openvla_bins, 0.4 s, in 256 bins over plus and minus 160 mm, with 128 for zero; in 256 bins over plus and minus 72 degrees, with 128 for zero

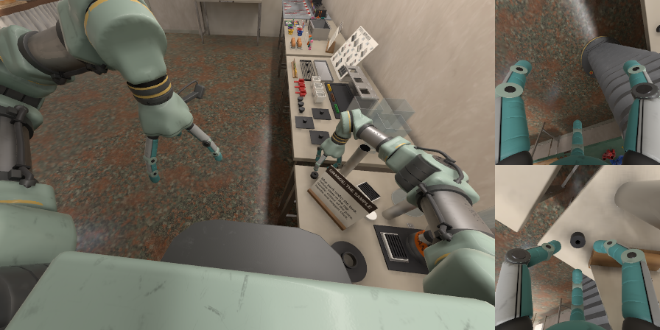R 343 0 766, -11 65 75, 15 76 -63, 57, tips 0 -37 146, 32 18 147, -32 18 147. L -152 -27 394, 0 59 81, 100 8 -6, 142, tips 0 82 147, 71 -41 147, -71 -41 147. Base. Camera 1525, 0 -59 -81

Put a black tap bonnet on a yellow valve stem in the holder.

123 154 158 128 128 128 104 128 128 128 128 128 128 128 128 128 128 128 128 128 128 128 255 128 128 128 128 128 128 128 128 128 128 128 128
